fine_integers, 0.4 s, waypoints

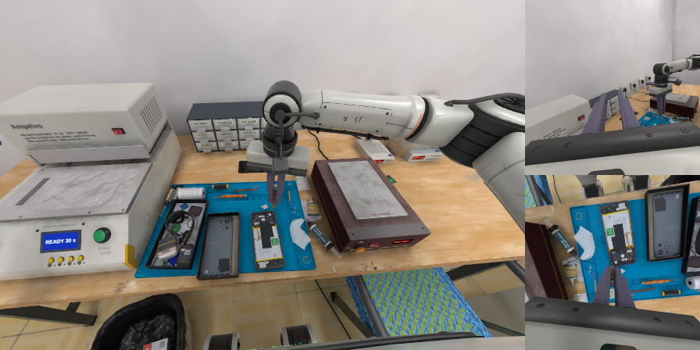R 437 -65 94, 0 0 -100, 29 96 0, 9. L 377 344 354, 73 -68 1, -68 -73 0, 24. Base. Head -5 46. Camera 150 -7 481, 69 -6 -72, -9 -100 0
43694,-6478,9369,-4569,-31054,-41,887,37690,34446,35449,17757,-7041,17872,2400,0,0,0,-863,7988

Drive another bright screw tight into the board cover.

43577,-6391,9134,5057,-31024,17,0,37692,34464,35436,17757,-7042,17873,2400,-3,2,0,-863,7984
